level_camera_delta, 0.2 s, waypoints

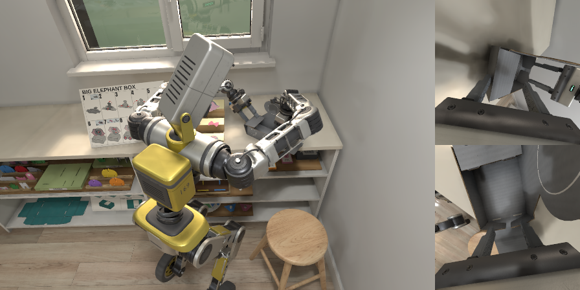R 264 857 1035, -11 99 9, 63 -1 78, 54. L 132 842 1129, 61 70 -37, 55 -71 -44, 68. Base. Camera 923, -4 67 74, 100 5 0

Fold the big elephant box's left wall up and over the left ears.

R499506500499500500501 L501508501499500500483 B500500500
